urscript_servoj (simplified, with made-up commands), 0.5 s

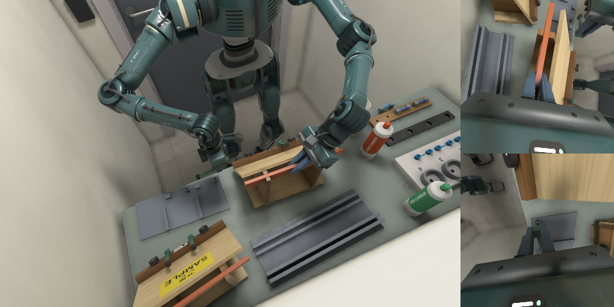R joints 55 58 -67 109 68 -87 -45, 429 -279 99, 5 -1 -100, 100 3 5, 15. L joints 76 3 -70 49 -85 72 -54, 578 -84 194, -4 -58 -81, -100 6 1, 9. Torso joints 484. Base. Camera 839 -321 842, -51 12 -86, 38 92 -10
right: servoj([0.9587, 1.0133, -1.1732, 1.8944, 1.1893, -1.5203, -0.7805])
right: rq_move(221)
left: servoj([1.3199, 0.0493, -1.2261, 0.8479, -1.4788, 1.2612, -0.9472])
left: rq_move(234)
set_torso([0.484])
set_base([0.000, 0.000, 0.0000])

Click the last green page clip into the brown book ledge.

right: servoj([1.0081, 1.0222, -1.2306, 2.1054, 1.0344, -1.4839, -0.8799])
right: rq_move(255)
left: servoj([1.3209, 0.0475, -1.2261, 0.8453, -1.4780, 1.2632, -0.9470])
left: rq_move(255)
set_torso([0.483])
